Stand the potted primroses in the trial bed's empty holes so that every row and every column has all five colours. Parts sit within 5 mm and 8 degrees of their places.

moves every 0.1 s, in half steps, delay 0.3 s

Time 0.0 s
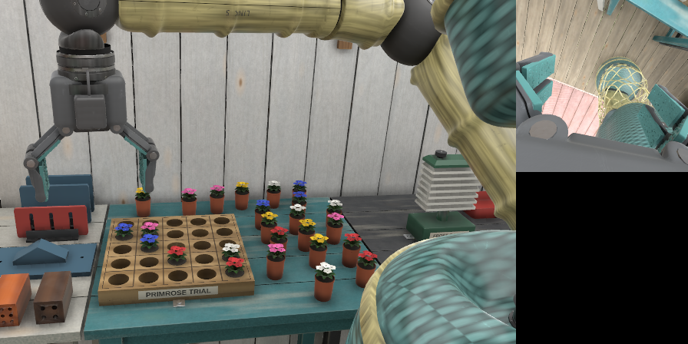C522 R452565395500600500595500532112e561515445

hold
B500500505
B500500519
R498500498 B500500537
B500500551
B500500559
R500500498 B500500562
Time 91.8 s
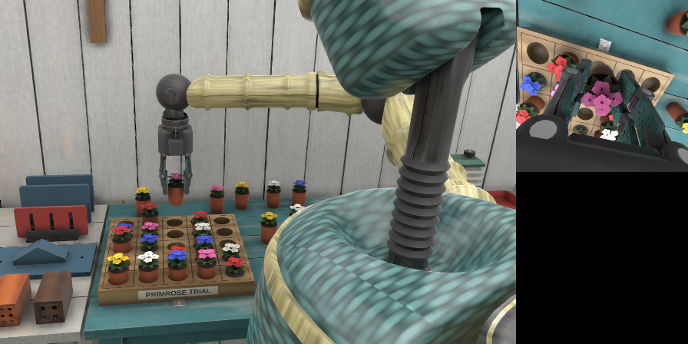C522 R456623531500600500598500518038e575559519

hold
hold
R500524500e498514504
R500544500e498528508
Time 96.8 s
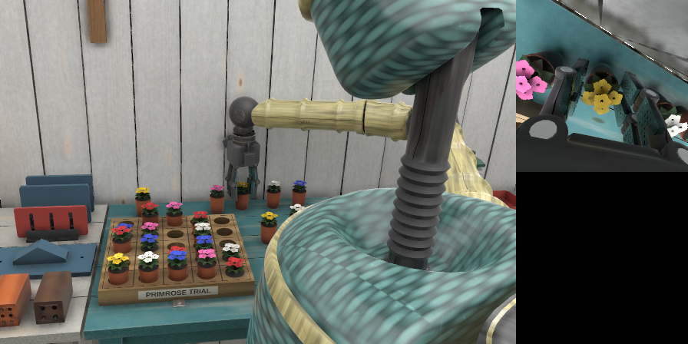C522 R497644575501600500592499538046e603574521

hold
R498500498
R498496498
R498482498
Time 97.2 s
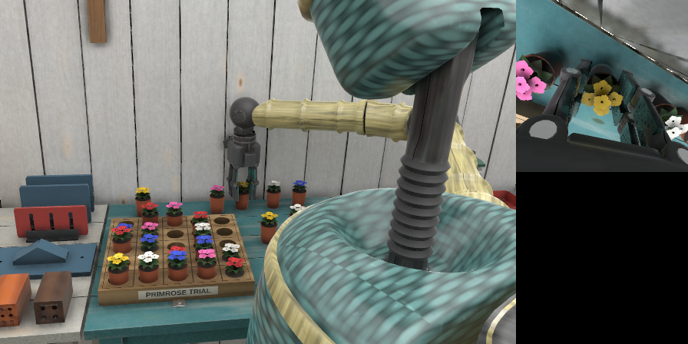C522 R497644575500600500593500538038e604574521

R500460498
R498430496
R496410490500502498500
R483408475500504498500
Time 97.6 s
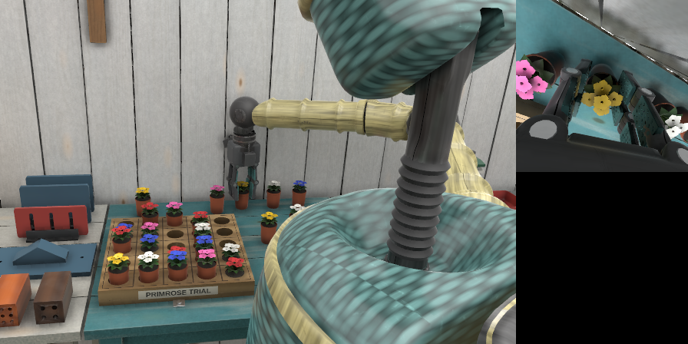C522 R497641575500600500592500538038e604573520

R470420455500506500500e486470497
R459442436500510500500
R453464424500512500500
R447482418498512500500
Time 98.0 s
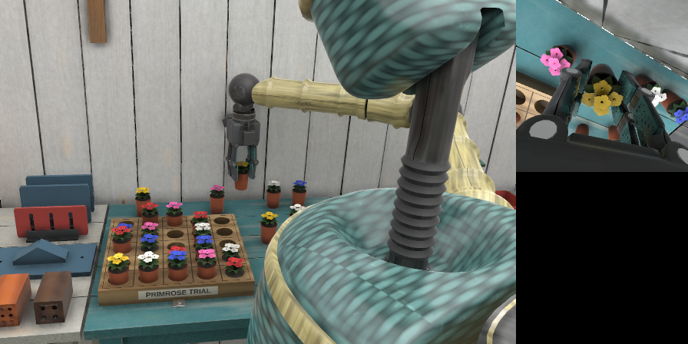C522 R494623571500600501593500536038e602565519

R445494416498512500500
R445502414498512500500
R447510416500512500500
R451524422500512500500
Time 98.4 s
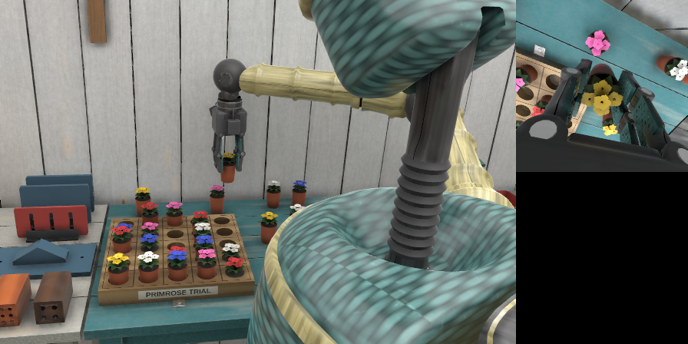C522 R484616554500600500596500528038e597560518

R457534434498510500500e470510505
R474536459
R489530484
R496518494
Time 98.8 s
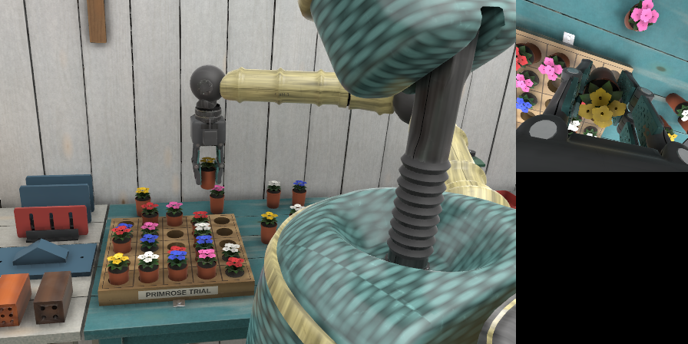C522 R473620537500600501598499519037e590559519

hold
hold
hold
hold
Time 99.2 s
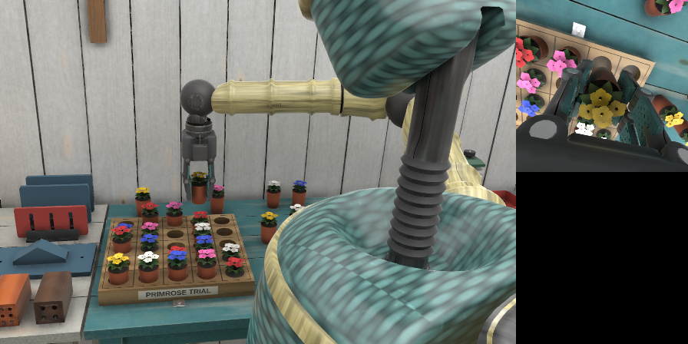C522 R470625533500600500598500518037e589561519

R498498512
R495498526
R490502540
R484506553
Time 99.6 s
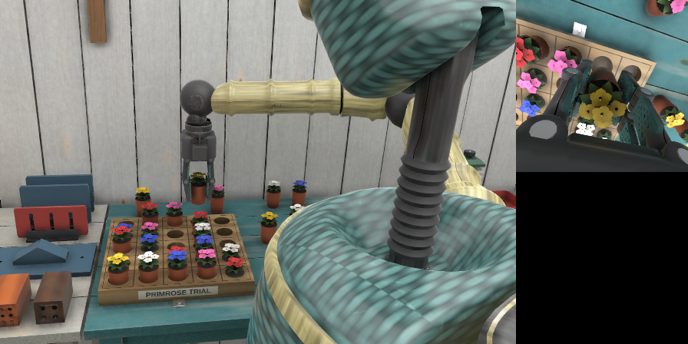C522 R470625534500600500598500518037e589561519

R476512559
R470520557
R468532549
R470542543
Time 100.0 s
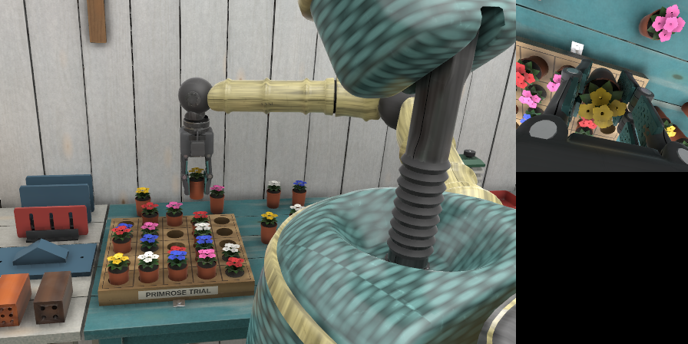C522 R467627545500600499598500518037e583563520

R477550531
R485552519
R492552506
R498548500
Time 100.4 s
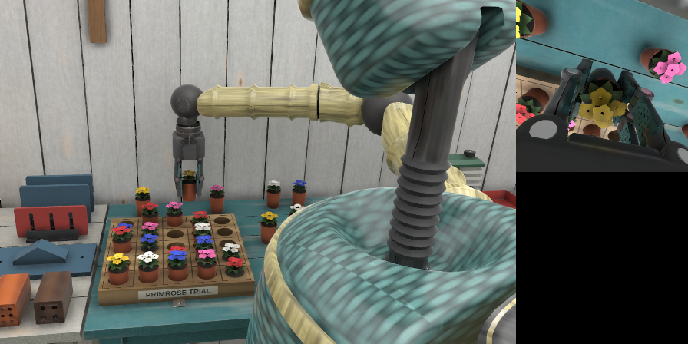C522 R461635554501600499598499518037e575567521

R500538498
R502526498
R500514500
R498506500500502500509
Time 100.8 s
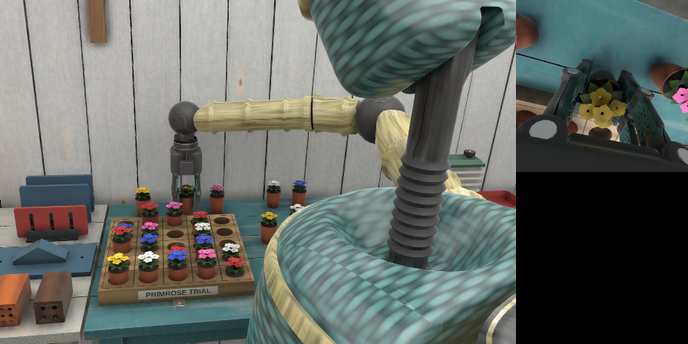C522 R460646555501600500598500518037e573572522

hold
R500500498
hold
R500498500
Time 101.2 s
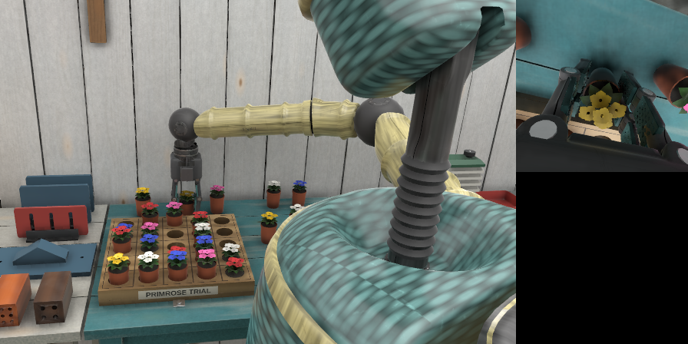C522 R460648555501600500599500517046e573573522

R500488500
R500476498
R500476498
R500484498
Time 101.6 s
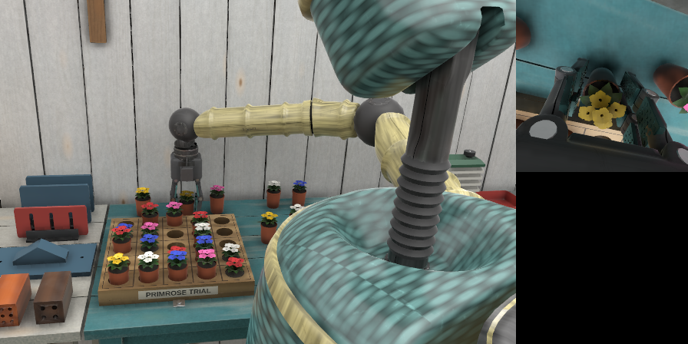C522 R460647556501600500599500517046e573573522

hold
hold
hold
R498498500500500500489
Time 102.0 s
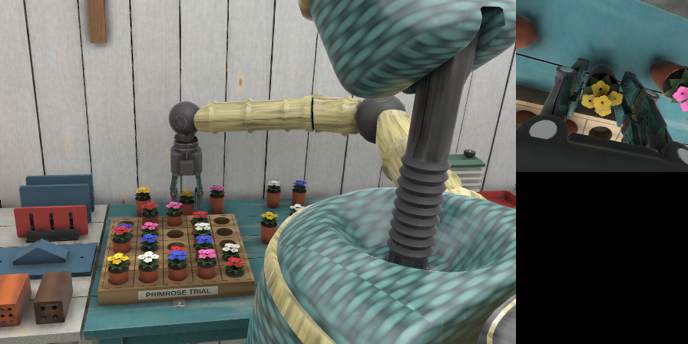C522 R460644555500600500599500517046e574571521

hold
hold
hold
R500490498
R500472498
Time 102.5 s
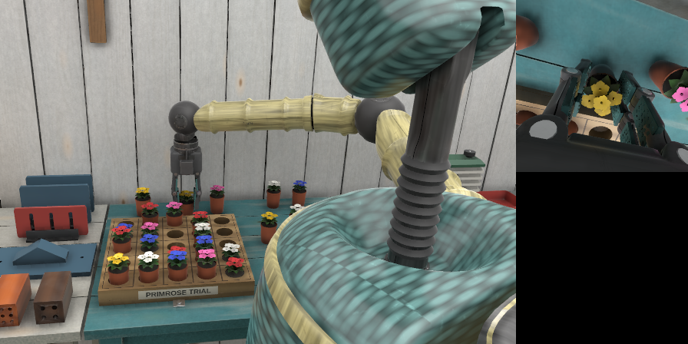C522 R460644555500600500599500517038e573571521

R504444492
R507418484
R515412465e528466493
R526426441
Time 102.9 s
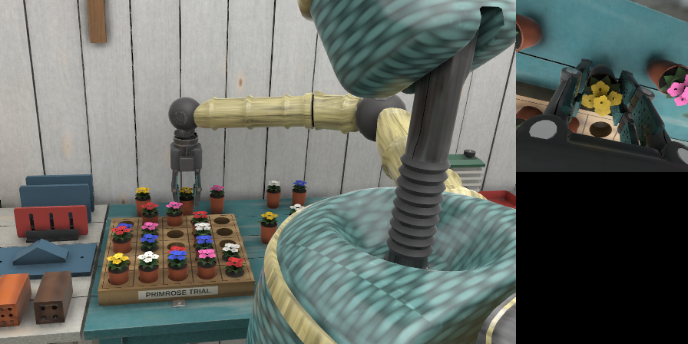C522 R460638555500600500599500517038e574568521

R535454425500498500500
R539482418
R531506431
R518520457
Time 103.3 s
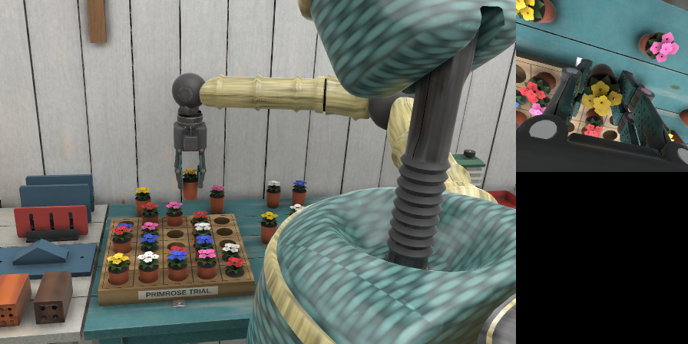C522 R465622543500600500598500517038e583561519

R509520480
hold
R500502498
hold
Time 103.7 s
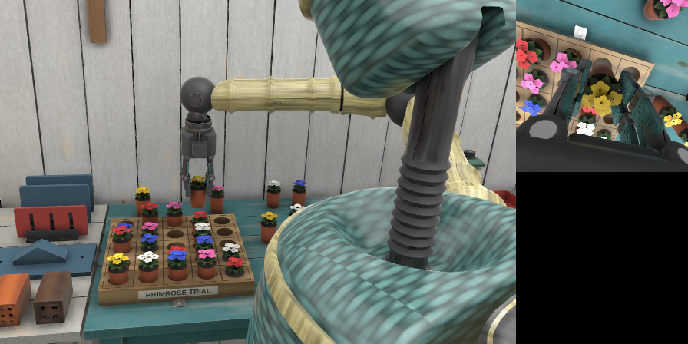C522 R470625533500600500598500518038e589561519

hold
R500522500
R500544500
R498546500
R498534498
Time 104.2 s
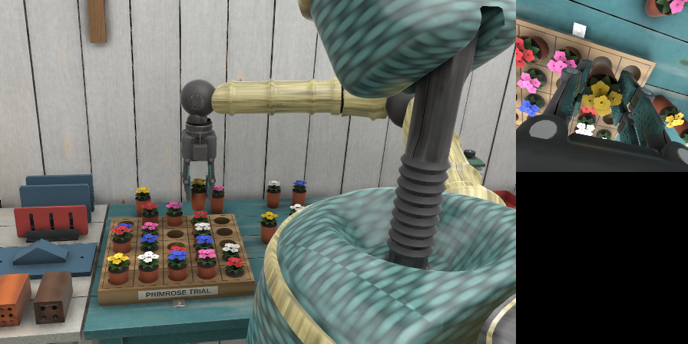C522 R470626533500600500598500518038e589562519

R500528498
R500524500
R500524500
R500522498
